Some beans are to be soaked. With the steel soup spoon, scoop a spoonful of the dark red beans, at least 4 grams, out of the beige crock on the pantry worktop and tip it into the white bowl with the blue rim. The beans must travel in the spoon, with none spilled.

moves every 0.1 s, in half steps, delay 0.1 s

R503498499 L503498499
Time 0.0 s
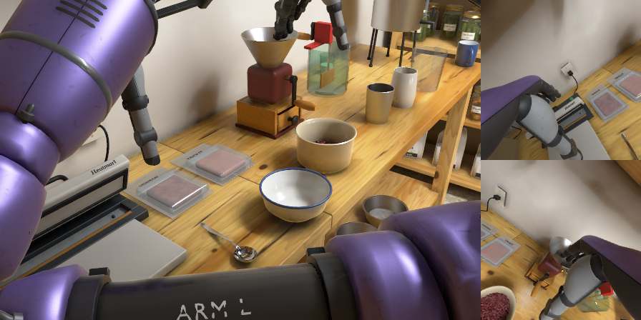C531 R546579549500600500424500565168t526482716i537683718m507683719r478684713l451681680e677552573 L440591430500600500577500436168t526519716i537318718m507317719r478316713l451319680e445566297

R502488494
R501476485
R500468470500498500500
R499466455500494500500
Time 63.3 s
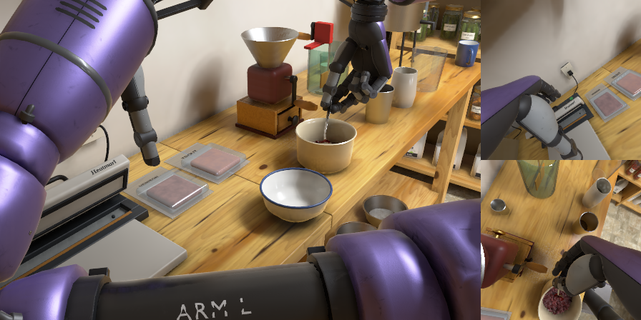C531 R561622535443574464561567543001t526566718i541593719m511592719r483570615l463568604e698547572 L440592430500600500577500436168t526519716i537318718m507317719r478316713l451319680e445566297

Rt501510496i499497498m499495497r500500495l501500495
Rt501515495i499494498m499493496r500500495
Rt501512496r500500495l501501496
Ri499496499m500494497r500501495l501501496
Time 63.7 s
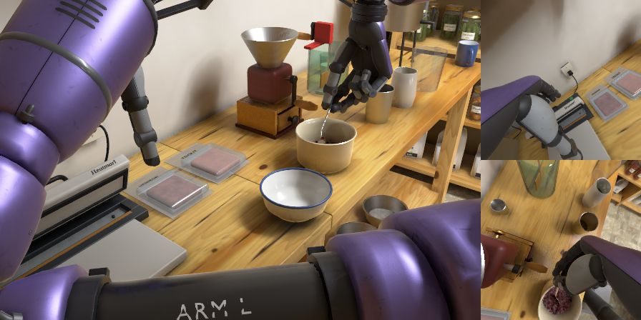C531 R561622535443574464561567543000t527571716i541590717m510590718r483570610l463569599e698547572 L440592430500600500577500436168t526519716i537318718m507317719r478316713l451319680e445566297

Rr499501495l501501496
Rt500509497r499501495l501501496
Rm499493497r499501495l500501496
Rr500501495l500501496
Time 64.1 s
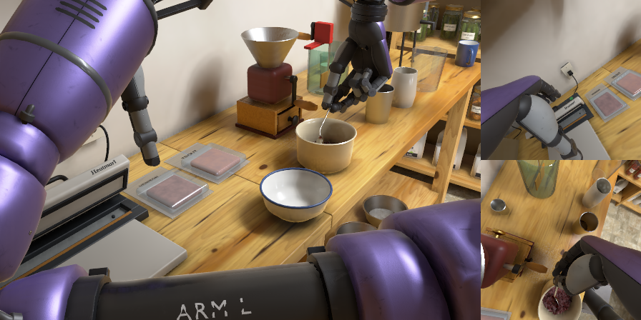C531 R561622535443574464561567543000t527571716i540590718m511590718r483571604l463571594e698546572 L440592430500600500577500436168t526519716i537318718m507317719r478316713l451319680e445566297

Rr500501496l500501497
Rr500502497l500502497
Rr499502498
Rr499503499
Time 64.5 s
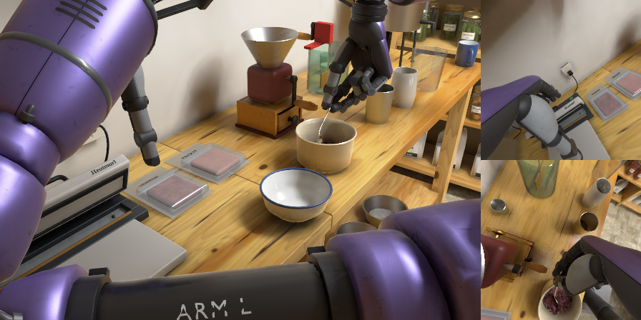C531 R561622535443574464561567543000t527571716i540590718m510589718r483572599l462573589e698546572 L440592430500600500577500436168t526519716i537318718m507317719r478316713l451319680e445566297

Rr499503499
hold
hold
Rt499510497
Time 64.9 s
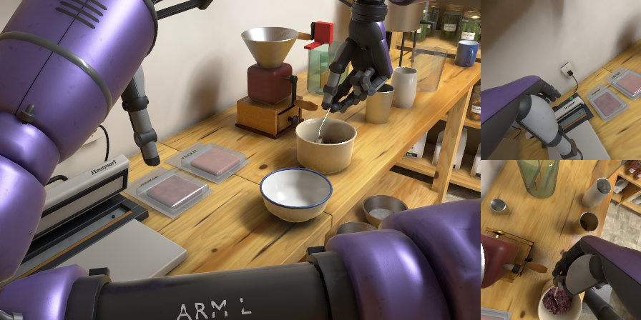C531 R561622535443574464561567543000t527571716i540590718m510589718r482575598l462573589e698546572 L440592430500600500577500436168t526519716i537318718m507317719r478316713l451319680e445566297

hold
hold
Ri499496499
hold
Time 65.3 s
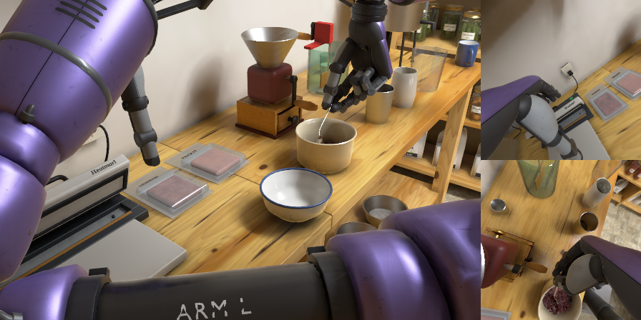C531 R561622535443574464561567543000t527571716i540590718m510589718r482575598l462573589e698546572 L440592430500600500577500436168t526519716i537318718m507317719r478316713l451319680e445566297

hold
hold
hold
hold
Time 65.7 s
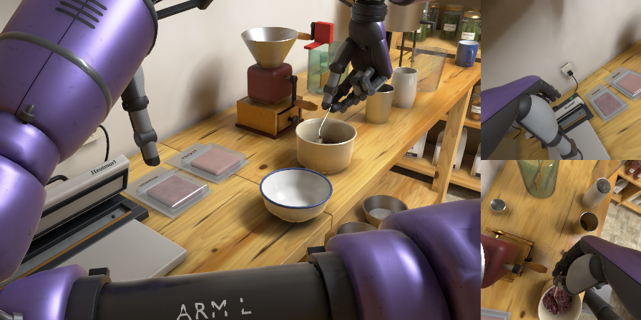C531 R561622535443574464561567543000t527571716i540589718m510589718r482575598l462573589e698546572 L440592430500600500577500436168t526519716i537318718m507317719r478316713l451319680e445566297

hold
hold
hold
hold
